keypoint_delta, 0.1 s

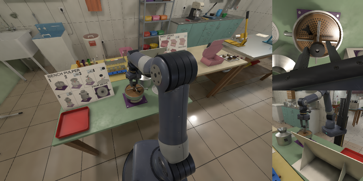R -14 490 505, 0 100 1, -77 0 -64, 43. Camera 675, 0 75 66, 100 0 0

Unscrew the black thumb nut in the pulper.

R499500500503499499498500504
